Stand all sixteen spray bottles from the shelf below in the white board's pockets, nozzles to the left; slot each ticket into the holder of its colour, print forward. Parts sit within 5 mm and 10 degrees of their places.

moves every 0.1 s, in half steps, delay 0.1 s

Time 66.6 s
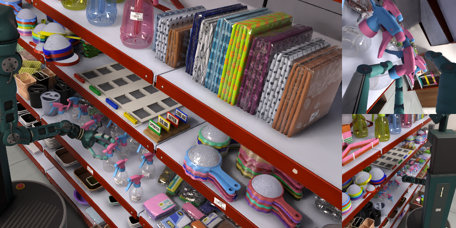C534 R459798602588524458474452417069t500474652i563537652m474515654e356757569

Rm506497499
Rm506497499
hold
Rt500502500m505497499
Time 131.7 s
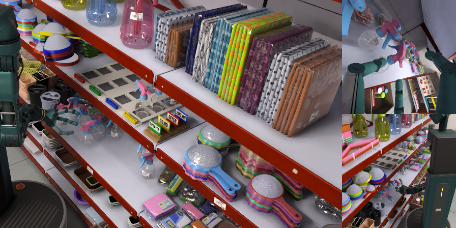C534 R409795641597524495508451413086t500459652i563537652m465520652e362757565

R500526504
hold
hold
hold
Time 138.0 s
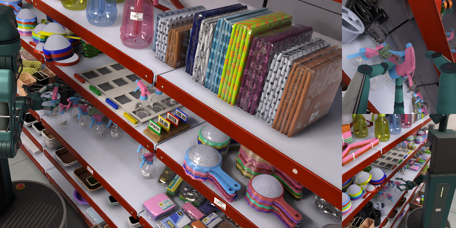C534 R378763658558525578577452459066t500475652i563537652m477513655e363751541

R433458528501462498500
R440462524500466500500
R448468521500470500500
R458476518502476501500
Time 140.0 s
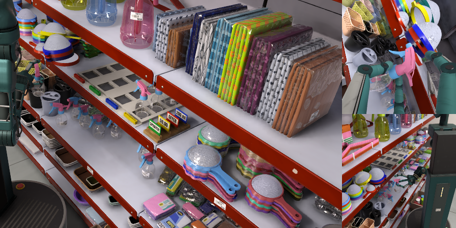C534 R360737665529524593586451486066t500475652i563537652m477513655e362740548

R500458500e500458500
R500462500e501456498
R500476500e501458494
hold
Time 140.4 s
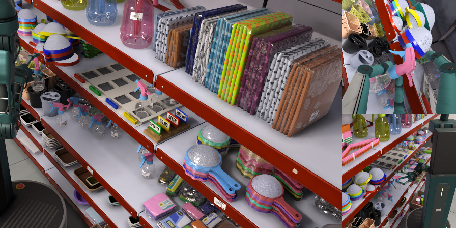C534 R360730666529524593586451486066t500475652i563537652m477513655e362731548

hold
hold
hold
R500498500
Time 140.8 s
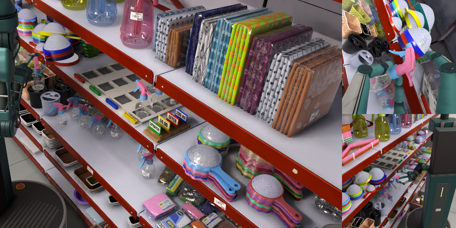C534 R360730665529524593586451486066t500475652i563537652m477513655e362730547

R502498501
R513492502500494500500
R527484504500488500500
R544474506502480501500
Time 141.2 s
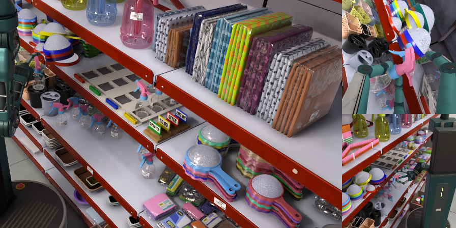C534 R363729666525524594587451489066t500475652i563537652m477513655e359731549

R554466504504474502500
R562454496505470503500
R569442482507468503500
R572430470507470503500
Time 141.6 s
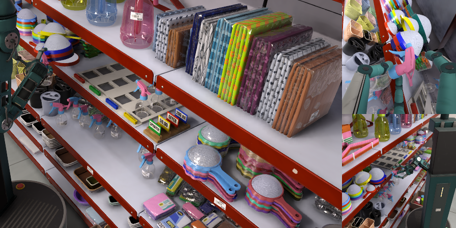C534 R374720665505521598588453506066t500475652i563537652m477513655e354734564

R569420471507478503500
R566418487505488503500
R570430516502500501500
R578450542500506500500
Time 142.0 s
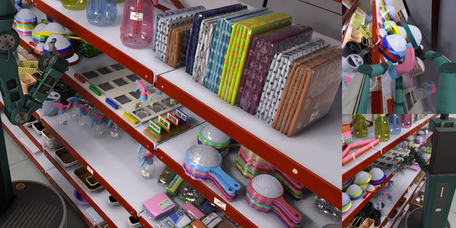C534 R388704662494517598588454513066t500476652i563537652m477513655e370734581

R588474558499508497500
R594490563
R599496561498504499500
R601496558
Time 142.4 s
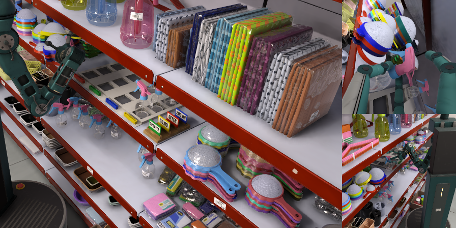C534 R407700674497518598587453511066t500476652i563537652m477513655e386728592

R602498556498502499500
R603498554496500498500
R605496550496498498500
R605496549498496499500
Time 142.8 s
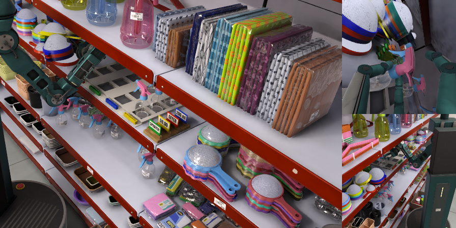C534 R428700686497520598587452513066t500476652i563537652m477513655e402719601

R606496547497496501500
R604496541497496501500
R597498533496494498500
R580504523496494498500
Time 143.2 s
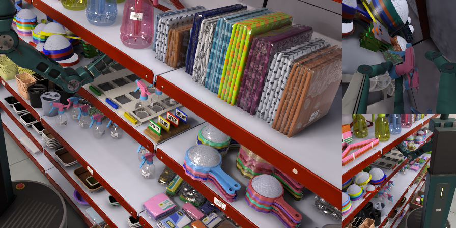C534 R450699694492521597587453517066t500476652i563537652m477513655e417703609

R555510511494494499500
R532512502494494499500
R514508498
hold
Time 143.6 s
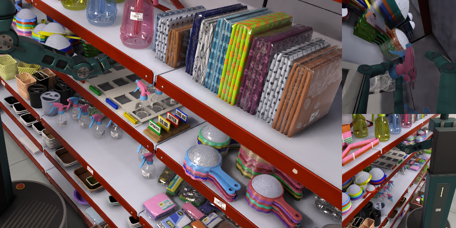C534 R458701696488524596585453523066t500476652i563537652m477513655e424692611

R500500500
hold
R500502500500504500500
R499512502499508497500
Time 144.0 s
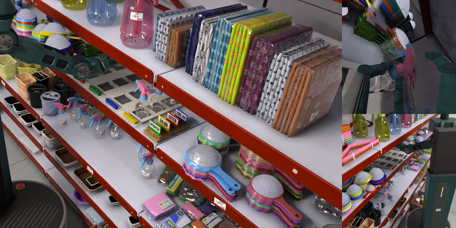C534 R458701696489524596586453522066t500476652i563537652m477513655e424693611

R497520501500510496500
R497524501
R498522499501504498500
R500518500
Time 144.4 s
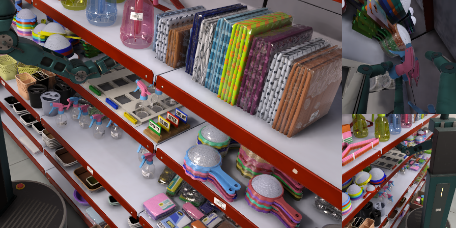C534 R458705696494524597585451517066t500476652i563537652m477513655e421698610

R501512498
R501506494
R500504491
hold
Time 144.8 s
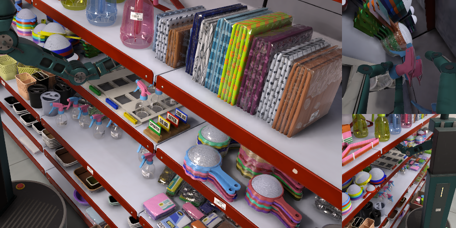C534 R458707695495524597585451517066t500476652i563537652m477513655e421699609

hold
R500502500
hold
Rt500494499m495503500
Rt500495498m496502499
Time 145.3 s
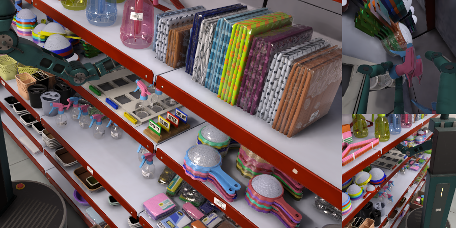C534 R458707695495524597585451517067t500475652i563537652m477514655e421699609

hold
Rt500492500m496502499
Rt500489502m496502499
Rt500490502m496502499
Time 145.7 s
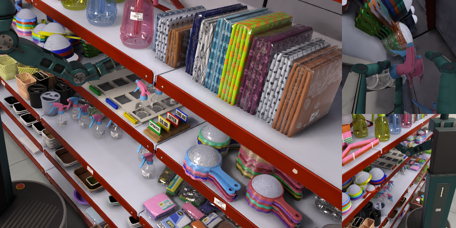C534 R458707695494524597586451517077t500465651i563537652m472516654e421699609

Rm496502499
Rm495503499
Rm495503499
Rm496502500
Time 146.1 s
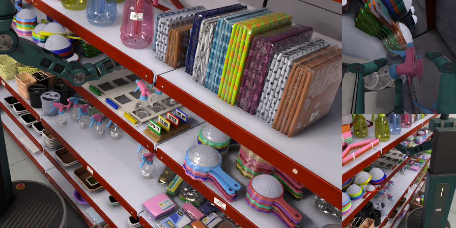C534 R458707695495524597586451517085t500460652i563537652m467519652e421699609

hold
hold
R496500476501502498500
R487500454503504499500
R457506442504508500500
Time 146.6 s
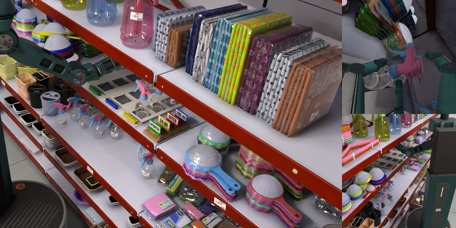C534 R457707692496524597585450516086t500460652i563537652m465520653e419703606

R425514444506508501500
R401520448504508500500
R392520452504506502500
R390518456502504501500
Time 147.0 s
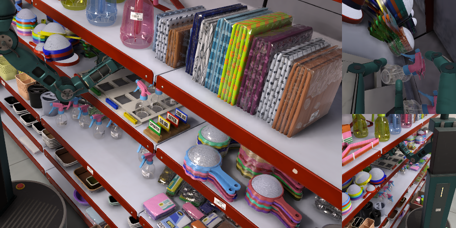C534 R442710680502521598586450509086t500460652i563537652m465520653e402721596

R392518452502502501500
R395516451
R394514449501500498500
R395512447501500498500
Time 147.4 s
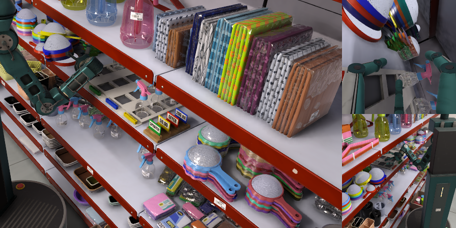C534 R420714670504521598587451507086t500460652i563537652m465520653e383731586

R395512445500500500500
R400520445498498499500
R407532444
R424558446496496500500
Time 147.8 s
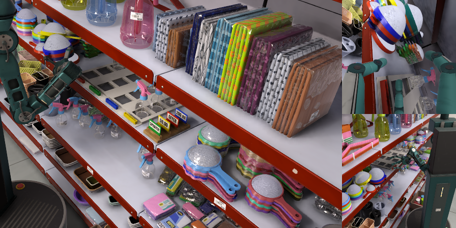C534 R398717659505521598586450507086t500460652i563537652m465520653e362734574

R441578452495498502500
R463590467
R477588478499500502500
R489572486499500502500
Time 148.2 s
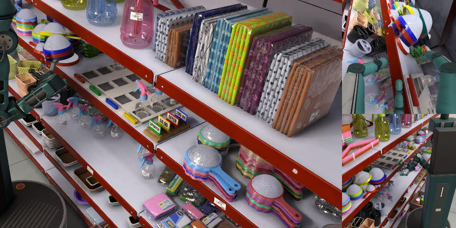C534 R387733650504523597586450509086t500460652i563537652m465520653e345733565

R494552490497502501500
R496528494
hold
R500500500
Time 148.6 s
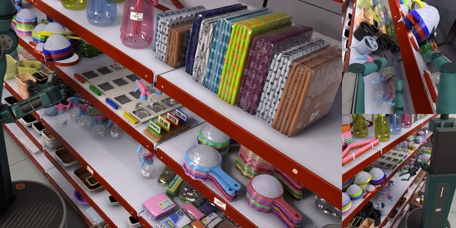C534 R386743648504524597587451508086t500460652i563537652m465520653e341732563

hold
hold
hold
R502500501
R502498501
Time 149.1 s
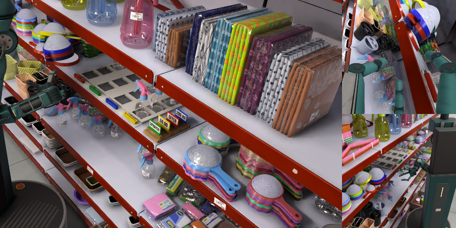C534 R386743648504524597587451509086t500460652i563537652m465520653e342732563

hold
hold
hold
R500504500
R500516500e500516500
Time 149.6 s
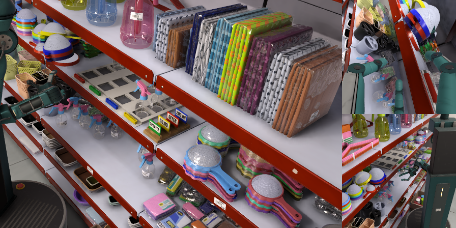C534 R386743648504524597587451509086t500460652i563537652m465520653e342732563

R500532500e502534501
R500546500e500546500
R500554500e500546500
R500554500e500544500
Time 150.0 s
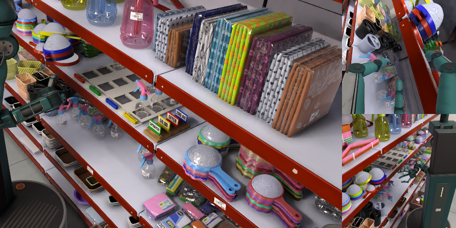C534 R386752648504524597587451509086t500460652i563537652m465520653e342740563

R500548500e500544500
R500544500e500544500
R500544500e500544500
R500538500e502544501
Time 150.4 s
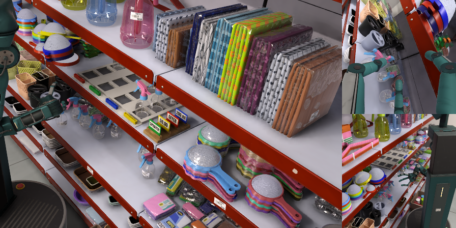C534 R386761649504524597587451508086t500460652i563537652m465520653e342749563

R500528500e504542502
hold
hold
hold
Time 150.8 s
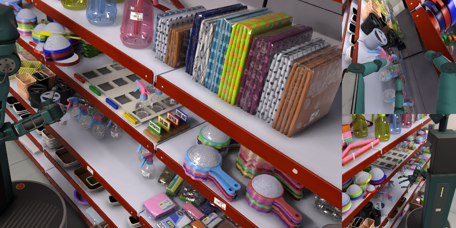C534 R386765649504524597587451509086t500460652i563537652m465520653e342754563

hold
hold
R502520510502494501500
R506542520502486501500
R508564535500480500500
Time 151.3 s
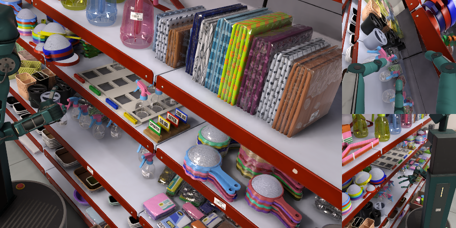C534 R386767650501524597587451511086t500460652i563537652m465520653e345755564

R510578543498474499500
R508588548499472502500
R508588548499472502500
R506578543498474499500
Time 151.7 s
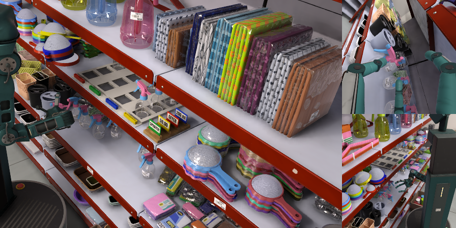C534 R387784659484523596584452526086t500460652i563537652m465520653e359757572

R507568537498478499500
R504552529497484501500
R503538521497488501500
R501520512
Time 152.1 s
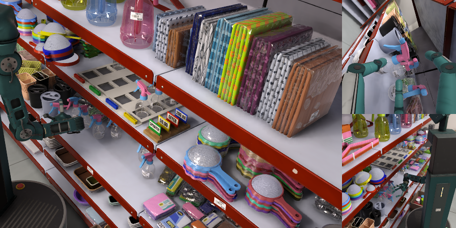C534 R388796666470523592579452538086t500460652i563537652m465520653e370756581

R501508503498498499500
hold
hold
hold
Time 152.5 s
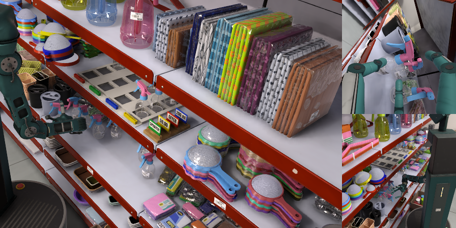C534 R388798667468524592578452540086t500460652i563537652m465520653e371756582

hold
R500502500
hold
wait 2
R490500520
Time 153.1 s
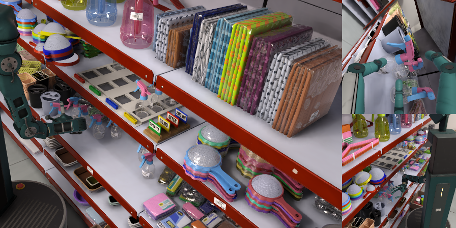C534 R388798667468524592578452540086t500460652i563537652m465520653e371756582

R483500541500502500500
R479500552
R482500551
R485498544
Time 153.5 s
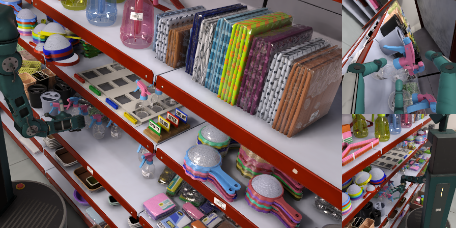C534 R385798675469524592578452539086t500460652i563537652m465520653e373755585

R489500532
R494500517
hold
hold
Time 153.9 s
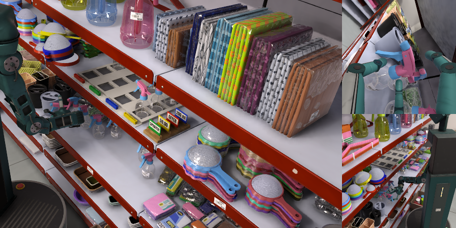C534 R383798681469524592578452539086t500460652i563537652m465520653e373755588

hold
Rt500506501m503498501
hold
Rt500507500m503498501
Rt500508500m504498501
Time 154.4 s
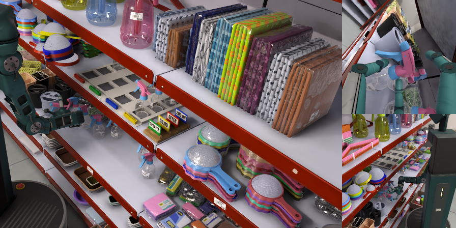C534 R383798681469524592578452539080t500466653i563537652m467519654e373755588

Rt500508499m504498500
Rt500507499m505497500
Rt500504500m505497500
Rm505497500
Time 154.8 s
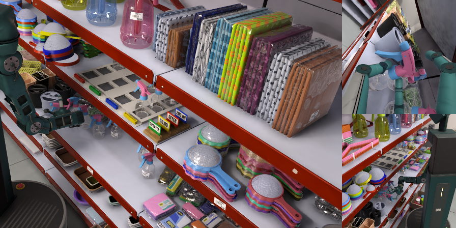C534 R383798681469524592578452539071t500474652i563537652m472516654e373755588

Rm505497499
Rm506497499
Rm506497499
Rt500501499
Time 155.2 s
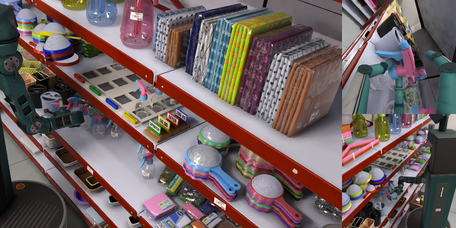C534 R383798681469524592578452539068t500474653i563537652m476514654e373755588

R501496498t500502498
R502476487502504501500t500503497
R500452473502506501500t500505498
R499424460504510502500
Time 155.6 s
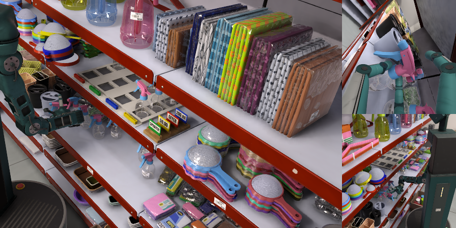C534 R383794678471524593579452537068t500474651i563537652m476514654e371756584

R499406451505512503500
R497398445507514503500
R497396445507514503500
R499394446509512504500
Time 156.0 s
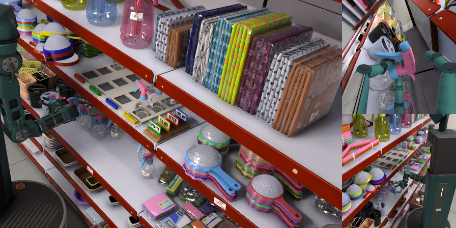C534 R383773667479520596583452528068t500475652i563537652m476514654e361757573

R500394449509512504500
R503392453511514505500
R507392457513514506500
R514390462514514507500
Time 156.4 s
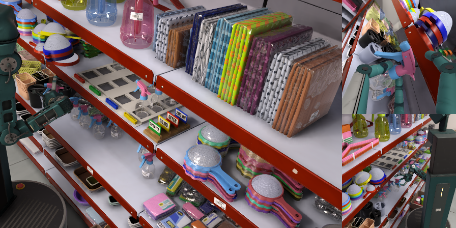C534 R384751657488513598587454517068t500475652i563537652m476514654e354756569

R518390467515512510500
R521390470519510511500
R524392469520508514500
R532392466520504514500
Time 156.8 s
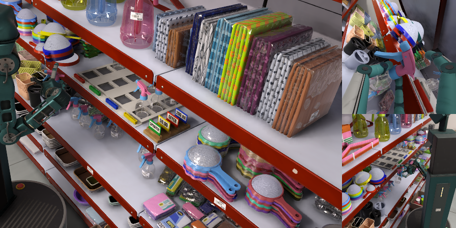C534 R388728650496502600591459505068t500475652i563537652m476514654e357757572

R539396465516500512500
R554404466512500508500
R568412470504502502500
R582424486495510496500
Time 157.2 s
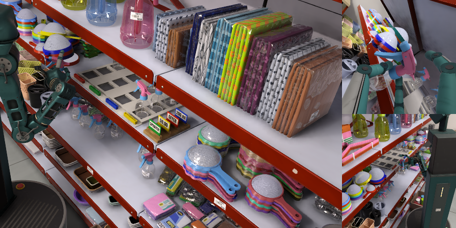C534 R399708643496494600593464501068t500475652i563537652m476514654e376755577

R592434507487520489500
R595454524484528488500
R593470534481532489500
R596486540481534493500
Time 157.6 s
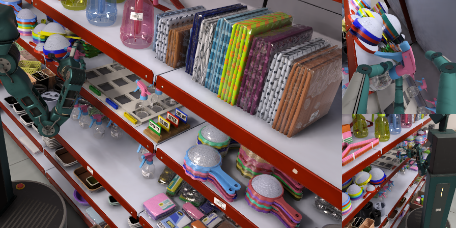C534 R419698647513505599590457490068t500475652i563537652m476514654e400747582

R602496542482536496500
R606502542486538498500
R608502543489538499500
R608502543491538500500
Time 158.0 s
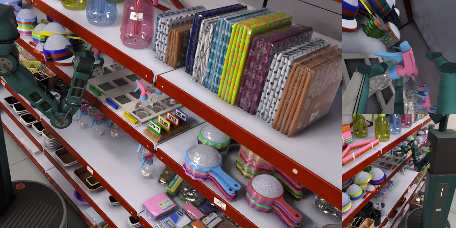C534 R441697655538515591584453473068t500475652i563537652m476514654e409740589

R607502545492540503500
R607504545492540503500
R604508543494538504500
R596510540495536502500
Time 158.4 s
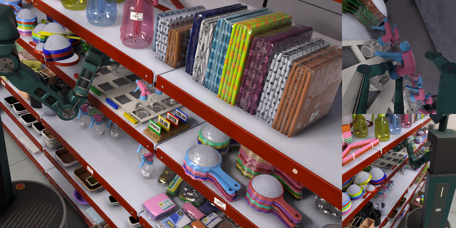C534 R464698664560521577575453454068t500475652i563537652m476514654e413735598

R585512536495532502500
R565516527495526502500
R544518519497518501500
R522514510
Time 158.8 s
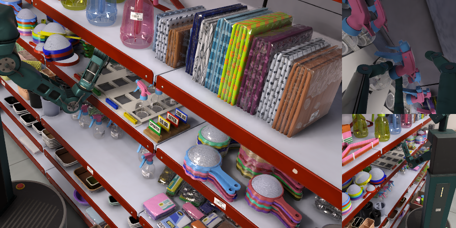C534 R478700670573524564566453442068t500475652i563537652m476514654e414731603

R507508503500504500500
hold
hold
R500502500
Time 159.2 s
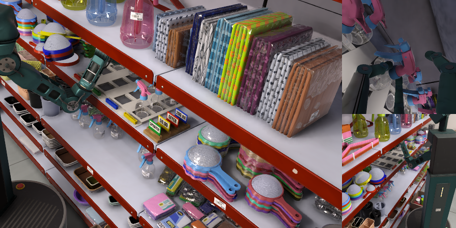C534 R479701670574524563565453441068t500475652i563537652m476514654e414732604

R502510501498506499500
R502518501496512498500
R499522502496512498500
R499522502498508499500
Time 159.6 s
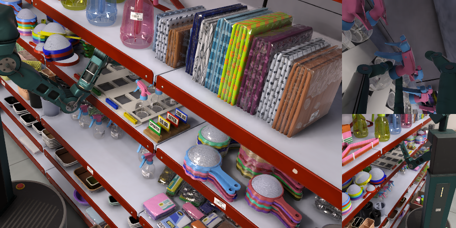C534 R480704670578524557561451438068t500475652i563537652m476514654e411733605

R498520499500504500500
R500514500
R502506501
hold
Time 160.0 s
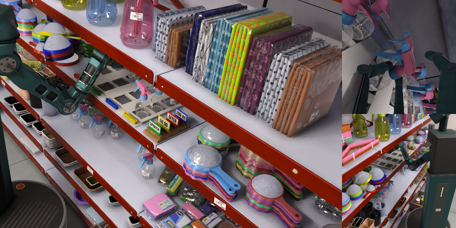C534 R480707670579524556560451437067t500475652i563537652m476514654e409735604

hold
hold
Rt500493500m495503500
Rt500495499m496502499
Rt500495498
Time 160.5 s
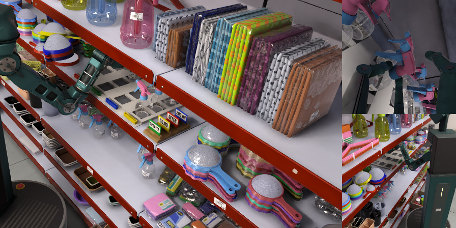C534 R480707670579524556560451437072t500471651i563537652m473515654e409735604

Rt500492500m496503499
R500500500t500490501m495503499
Rt500491502
Rm495503499
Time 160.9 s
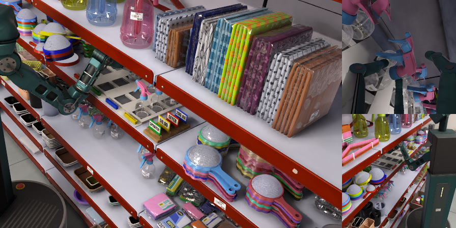C534 R480707671579524556560451437082t500461652i563537652m469518653e409735604

Rm496502500
hold
hold
R484500479501498498500
